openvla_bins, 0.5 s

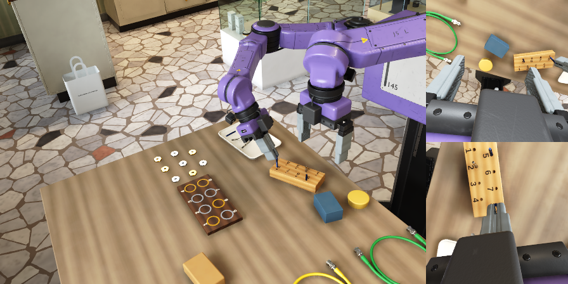R 162 35 1127, 50 83 25, -57 53 -63, 2. L 234 7 874, 10 80 59, -57 -43 70, 94. Camera 778, -10 -80 -59

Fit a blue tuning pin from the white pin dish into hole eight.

129 135 133 128 128 128 0 128 128 128 128 128 128 255
